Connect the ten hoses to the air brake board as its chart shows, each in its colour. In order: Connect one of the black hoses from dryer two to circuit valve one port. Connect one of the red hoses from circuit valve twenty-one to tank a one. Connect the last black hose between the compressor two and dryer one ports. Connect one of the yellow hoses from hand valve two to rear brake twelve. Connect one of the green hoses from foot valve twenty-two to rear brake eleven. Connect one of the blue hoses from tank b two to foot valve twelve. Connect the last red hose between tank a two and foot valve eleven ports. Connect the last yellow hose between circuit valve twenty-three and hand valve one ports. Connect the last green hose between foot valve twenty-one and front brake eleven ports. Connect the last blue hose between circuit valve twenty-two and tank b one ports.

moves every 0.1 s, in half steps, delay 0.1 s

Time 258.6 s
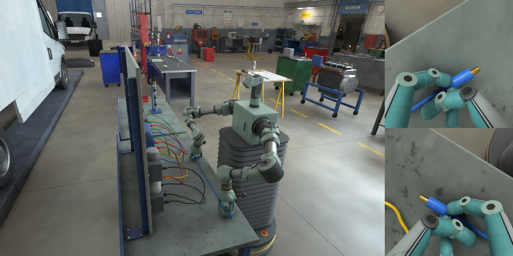C525 R508742638490594534528535411016t500528603i509500632m491500632e498668684 L553742490510593466527464411015t500472603i509501632m491501632e591652469

Rm519497486
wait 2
R501490502 L501488502
R502476501 L501476504
R503452497500496500500 L499454510500502500500
R505430491500492500500 L496436522499508502500
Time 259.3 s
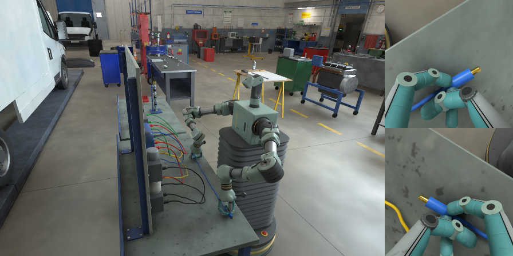C525 R508741638490594534528535411016t500528602i509500632m491500632e498668684 L553741491510593466527464411015t500472603i509502632m491501632e591651469

R511412478499478502500 L486428546499518502500e474464505
R513402464498464501500e484456476 L477432577499532504500e445464515
R515404448497446503500e479426446 L459448609501548504500e407472533
R513412437495434503500e480420435 L445462630502560507500e377480549
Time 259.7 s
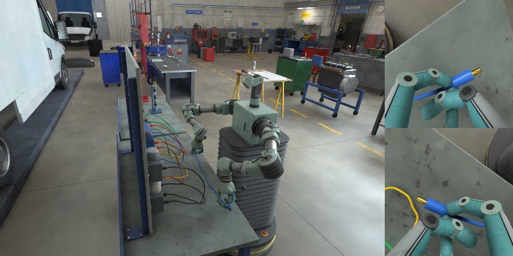C525 R509729635486594532536535414015t500528603i509499632m491499632e495660681 L551732496507593465520464409015t500472603i509502632m491502632e589646469

R509420429495426503500 L427466639502568507500
R506422425496422501500 L418460634504574507500
R504420422496420501500 L411442624506578508500
R505418420493418502500 L411424609506582508500
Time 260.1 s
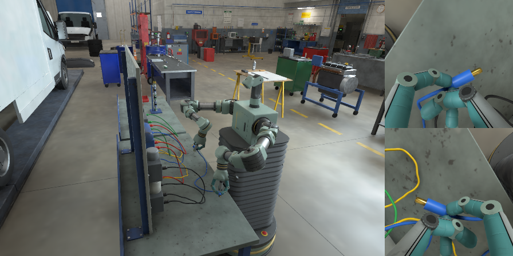C525 R510716624474594522566534432015t500528602i509499632m491499632e492647671 L540726517491594466488465407015t500472603i509502632m491502632e570642477

R509416419494416500500 L419406591508586509500
R513416420494416500500 L432392576508588509500e497422516
R517416424494416498500 L448384564508588507500
R516418425492418498500 L463380554509588505500
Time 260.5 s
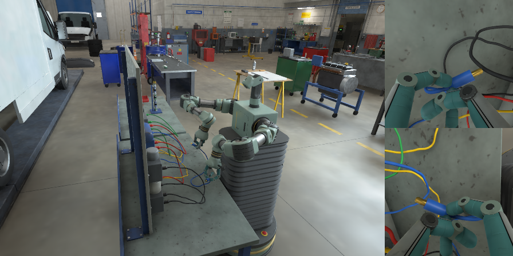C525 R511703610467594505589532468015t500528602i509499632m491499632e493635665 L526713533474594478449467421015t500472603i509502632m491502632e562633483

R510424430492422498500 L476386547510584503500
R499434435494430498500 L480398538510576503500
R472452440496444499500 L471424527508560502500
R445472446496460499500 L456452516506542502500
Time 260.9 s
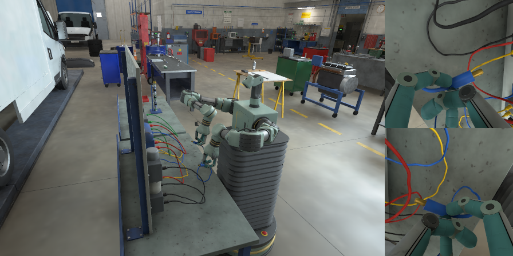C525 R513691598470595488595531508015t500528602i509499632m491499632e494627664 L520694542466594497418469451015t500472603i509502632m491502632e569622482

R417496450 L432482505504524501500
R397512455498490499500 L411502497e468508517
R385522457 L401516489
R383524459 L400520487
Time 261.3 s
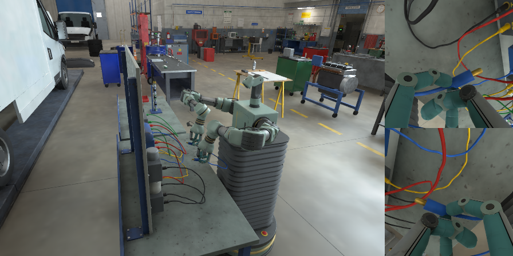C525 R502688589474595482592530524015t500528602i509499632m491499632e494628666 L511689543466594507411470466015t500472603i509502632m491502632e569621482

R389526461 L403520488
R398530463 L407522489
R410538465 L414524493
R422544468 L420528495
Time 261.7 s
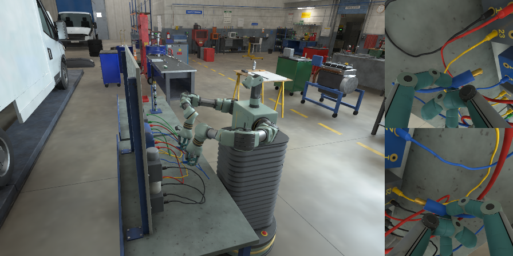C525 R483693582474595482592530525015t500528603i509499632m491499632e493632663 L495693541466594507411470467015t500472603i509502632m491502632e561624486

R429548471 L425530499
R435550472 L427532499
R437550473 L429532500
R439552473 L432530498
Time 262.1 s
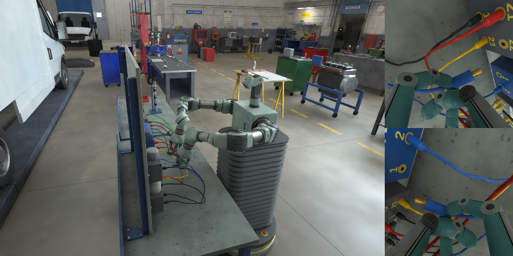C525 R470701577474595482592530525015t500528602i509499632m491499632e492639658 L482698540466594507411470467015t500472603i509502632m491502632e554628491

R441548474 L436528498
R448544478 L442526499
R459534484 L454520499
R472522488 L468514501
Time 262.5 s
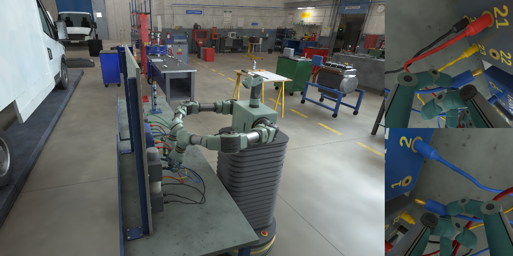C525 R460709572474595482592530525015t500528602i509499632m491499632e492645651 L471703540466594507411470467015t500472603i509502632m491502632e547633496

R485512494 L483506501
hold
hold
hold
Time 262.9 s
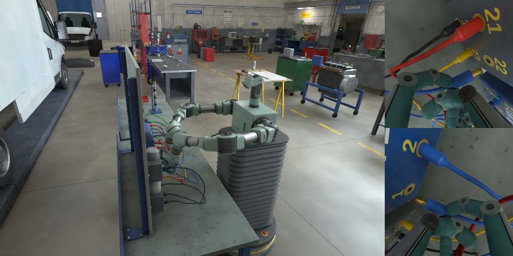C525 R457713570474595481592530525015t500528602i509499632m491499632e493647649 L466706540466594507411470467015t500472603i509502632m491502632e545635499

hold
hold
hold
L504498501
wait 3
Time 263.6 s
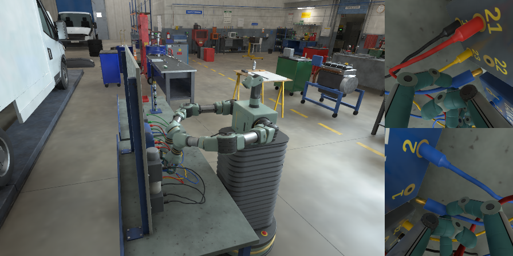C525 R456713570474595481592530525015t500528603i509499632m491499632e493648649 L466706540465594507411470467015t500472603i509502632m491502632e545635498

R495504496 L494502500
R486510490 L483508501
R482518484 L475512501
R480520484 L470514502
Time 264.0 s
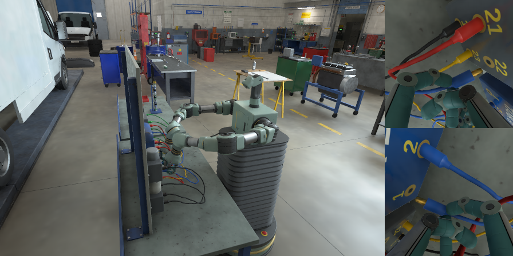C525 R456713570474595481592530525015t500528602i509499632m491499632e493648648 L465706539465594507411470467015t500472603i509502632m491502632e544635499

R482516484 L474512503
R485512487 L478508504
R488504490 L484502504
R489500495 L487498500
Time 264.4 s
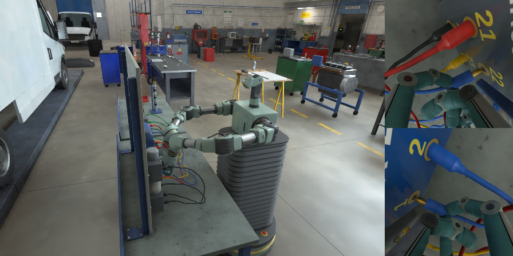C525 R452716567474595481592530525015t500528602i509499632m491499632e494651643 L461709539466594507411470466015t500472603i509502632m491502632e542638502

hold
hold
L498496499
hold
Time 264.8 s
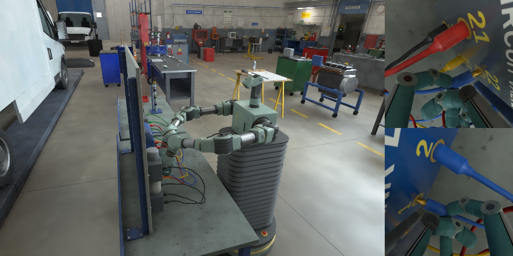C525 R451717566474595481592530525015t500528602i509499632m491499632e494651642 L459709540466594507411470467015t500472603i509501632m491501632e541638503

hold
hold
R499490502498502508500 L500490500498500508500
R501482502495502517500 L502484499495498515500e507488492
R499472504492504527500 L501476496490496526500
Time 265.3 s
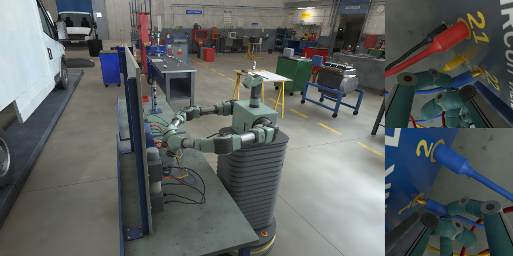C525 R451717566473595481592531524015t500528602i509499632m491499632e494651642 L459709540465593507411469467015t500472603i509501632m491501632e541639503

R493466504490504533500 L498470493489494530500
R481466501491504529500 L488472492491494529500
R470472497493502523500 L474478488494496521500
R456480495i481493485 L461484482
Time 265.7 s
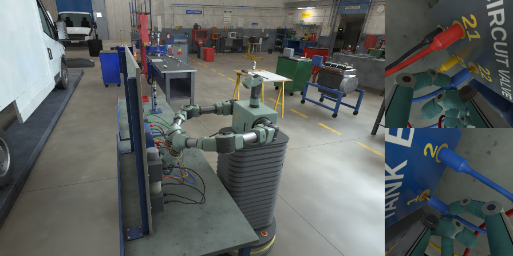C525 R450714567460589478587544521016t500528603i510503634m491502634e493650646 L459706539453588501417456466016t500472603i509498633m490498634e543636500

R449486495i481491484m519492484 L453490482
R451488496 L457488483
R455486497i481490484m519491484 L461486484
R456486499i481488484m519489484 L465486485
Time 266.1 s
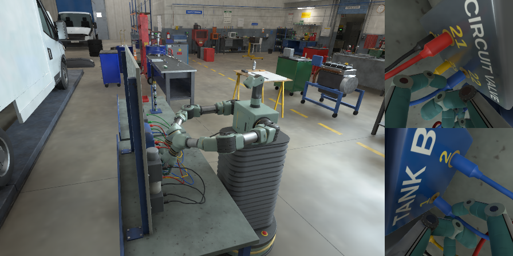C525 R447712565457587477585548521020t500528602i510509635m490508634e494650645 L456705537449586500419452466020t500472603i509492634m490491635e542637502

R467488499 L472488488
hold
L477490487
hold
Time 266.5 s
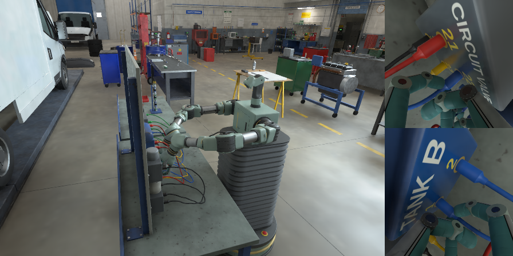C525 R445711565456587477585548521023t500528602i510511635m490511635e494650644 L454704537450586500419453466022t500472603i509489635m490489635e542637503

hold
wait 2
R483494501 L488496492
R495498503 L497500497
R509504505 L510504503
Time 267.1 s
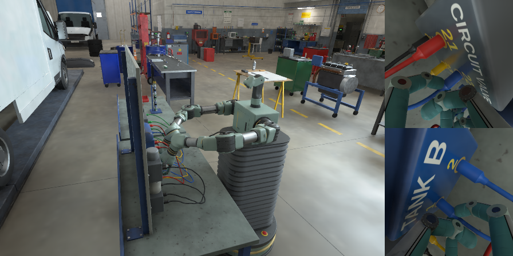C525 R445711565456587477585548520023t500528602i510512635m490511635e494650644 L454704537450586500419452466022t500472603i509489635m490489635e542637502

R519508506 L519508506
R521506508 L523506507
R519502508 L521502506
R515498506
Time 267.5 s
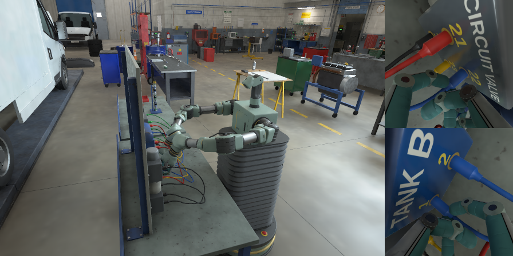C525 R447713566455586477585549520016t500528602i510502633m490502633e493650647 L456706538448586500419451466016t500472603i509498633m490498633e543637500

L513496504
hold
hold
hold
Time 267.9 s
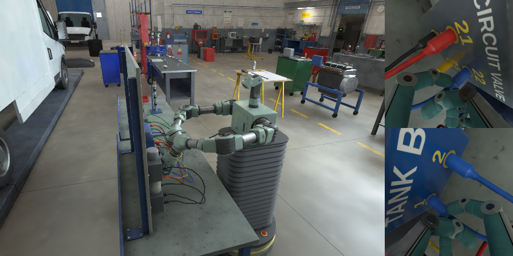C525 R448713566455586477585550520016t500528602i509499632m490499632e493650648 L457706538448586499419451466016t500472603i509502632m490501632e544636499

hold
Li517491505m485492504
Li522483512m478483511
R510494503 Li521481512m479480512
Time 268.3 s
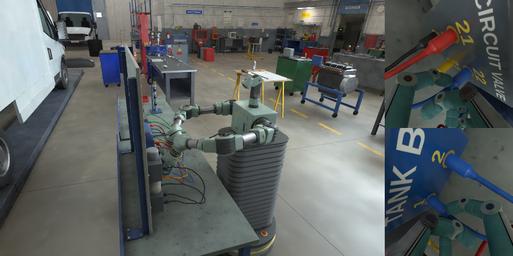C525 R448713566455586477585550520016t500528602i509499632m490498632e493650648 L457706538448586499419451466017t500472603i510501632m489501633e544636499

Li508490508m492490508
Li496500504m505500504
Li491504502m510505502
Li492504501m509505501
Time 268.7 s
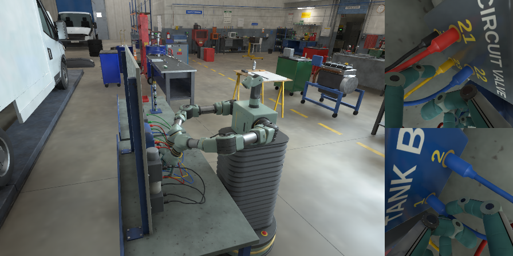C525 R449713566455586477584550520016t500528603i509498632m490498632e493650648 L458706538448586499420451466045t500472603i527485645m472485645e544636499

hold
Li497502500
hold
hold
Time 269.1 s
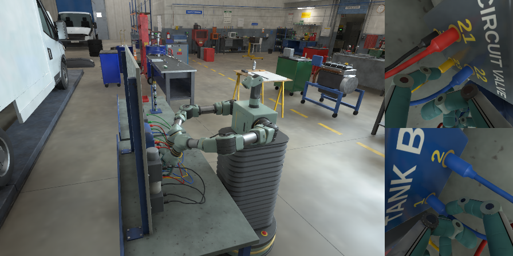C525 R449713566455586477584550520016t500528602i509498632m490498632e493650648 L458706538448586499420451466032t500472603i520489646m481489646e544636499

hold
Lm501500501
L503494503
hold
hold
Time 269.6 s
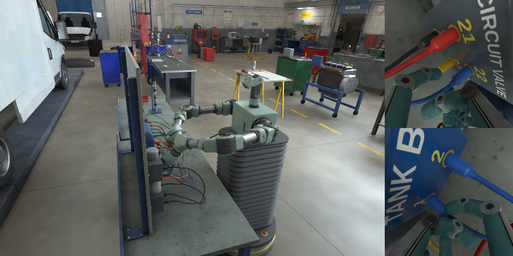C525 R449713566455586477584550520016t500528603i509498632m490498632e493650648 L458706538448586499420451466031t500472603i518490646m482490647e544636499

Ri517510505m484509505
Ri522517512m478518512
Ri522519511m479520511
Ri508509507m492510507
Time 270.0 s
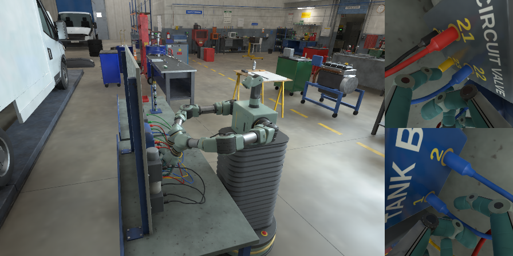C525 R449713566455586477584550520038t500528602i524509641m476510641e493650648 L458706539448586499420451466031t500472603i518490646m482490647e544636499

Ri495500504m505499504
Ri490495502m509495502
Rm509495501
Ri494497500
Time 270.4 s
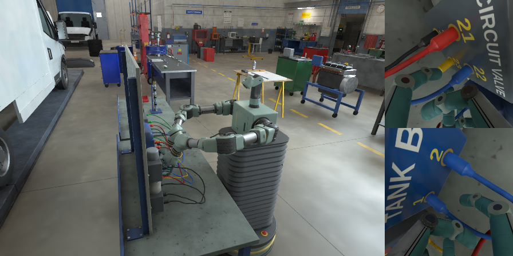C525 R449713567455586477584550520038t500528602i523512646m477513646e493650648 L458706538448586499420451466031t500472603i518490646m482490647e544636499

hold
hold
R507488504m501500501 L508488500
R512476508 L515478500
R525456516 L530458498
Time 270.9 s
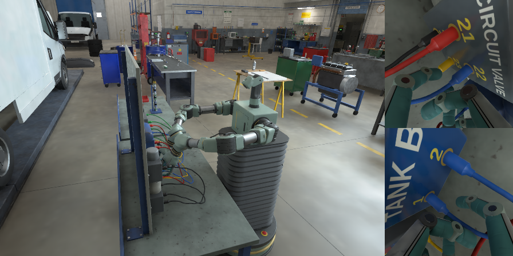C525 R449713567455586477584550520032t500528602i518510646m481511646e493650648 L458706538448586499420451466031t500472603i518490646m482490647e544636499

R537438524m501500500 L547442497
R555426533 L570432498
R573424541 L590430498
R594428549 L611440500e562452454
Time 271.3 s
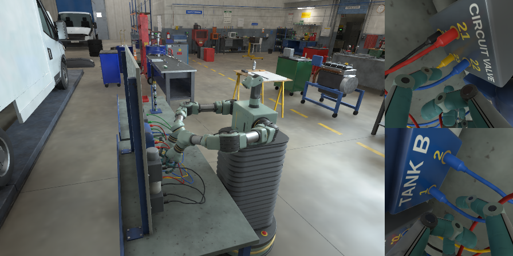C525 R454705569455586477584550520031t500528602i518510646m482511647e492644652 L464698538448585499420451466031t500472603i518490646m482490647e548631495

R611436554 L624450504e566456453
R627446557 L636460507e570462454
R637454558e508448538 L644466507e572470455
R642462563501502498500e508452529 L648472507501498498500e573474457
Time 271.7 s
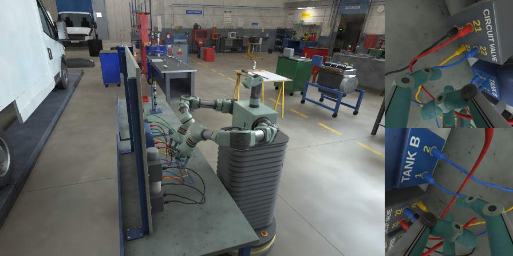C525 R470694577454586477584550520031t500528602i518510646m482511647e493635661 L482690538448585499420451466031t500472603i518490646m482490647e559623488

R640468569501504496500e510452524 L646474502501494498500
R615478589504516493500e507466531 L630480491500484494500
R586488609505526489500e509476547 L611484477500472487500
R547498635509542484500 L591490460497458480500
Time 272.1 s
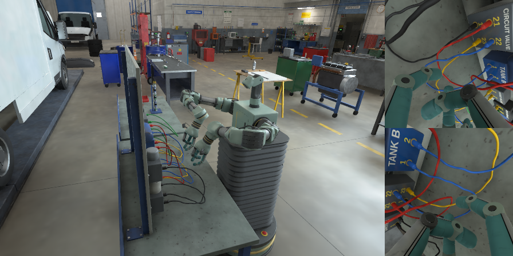C525 R492689588455586478585549518031t500528602i518510646m482511647e494627666 L506685538448585498421451464031t500472603i518490646m482490647e571619481

R516506655508552479500 L578496448499448475500
R498512668509560478500 L573504443500442473500
R492514673507562477500 L575512439502440471500
R494514674507564477500 L578518440504440474500
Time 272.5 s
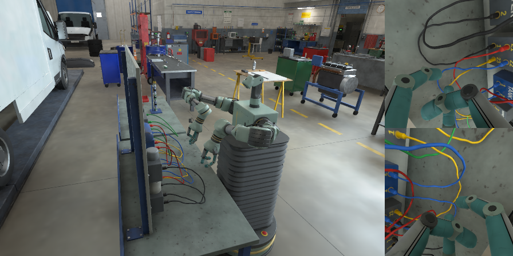C525 R497690611459591492591541497031t500528603i518510646m482511647e496626680 L520685530460591486427460444031t500472603i518490646m482490647e577616479

R499514671506562475500 L581524439507440475500
R505514666503560476500 L580528440509442478500
R511512653501556477500 L577530446511446478500
R513510625499546483500 L565526457507456483500e542522479
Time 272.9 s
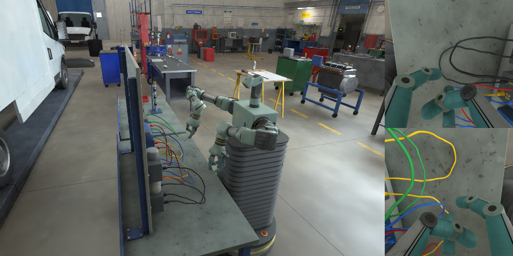C525 R497692639472596507590529466031t500528602i518510646m482511647e504630704 L533689520479596480445472422031t500472603i518490646m482490647e584618475

R512506591500532487500 L549520469506468487500
R509502553500518494500 L528510483
L513504491501492496500
L505500497
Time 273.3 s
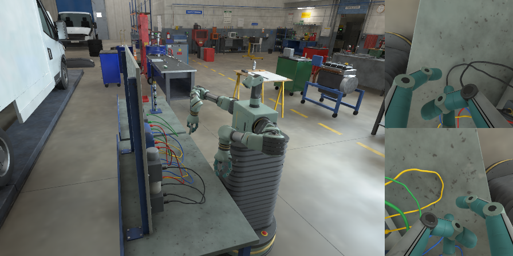C525 R499694657482598511583521448031t500528603i518510646m482511647e515634720 L542693514491598481460479411031t500472603i518490646m482490647e591622472

hold
hold
hold
hold
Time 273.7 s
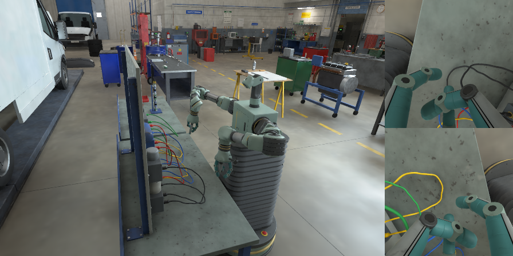C525 R499694657483598511582521447031t500528602i518510646m482511647e515634721 L542693514492598481461479410031t500472603i518490646m482490647e591622472

hold
hold
hold
hold
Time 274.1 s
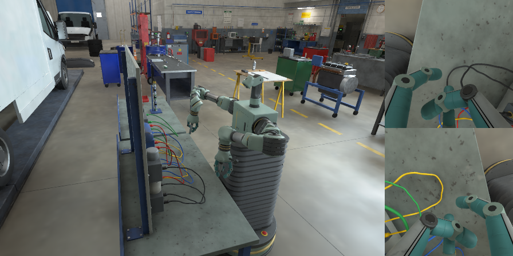C525 R499694657482598511582521447031t500528602i518510646m482511647e515634721 L542693514492598481461479410031t500472603i518490646m482490647e591622472

hold
hold
hold
hold
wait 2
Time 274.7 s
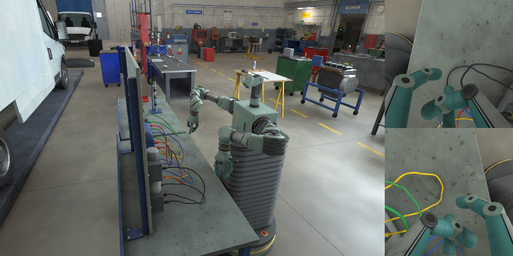C525 R499694657482598511582521447031t500528603i518510646m482511647e515634721 L542693514492598481461479410031t500472603i518490646m482490647e591622472

hold
hold
hold
hold
hold
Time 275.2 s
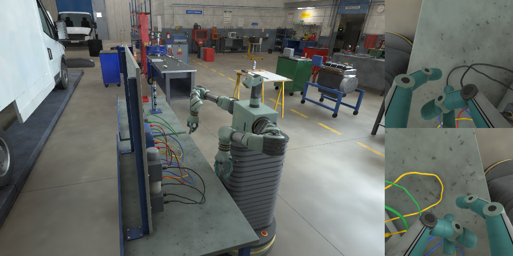C525 R499694657482598511582521447031t500528602i518510646m482511647e515634721 L542693514492598481461479410031t500472603i518490646m482490647e591622472

done
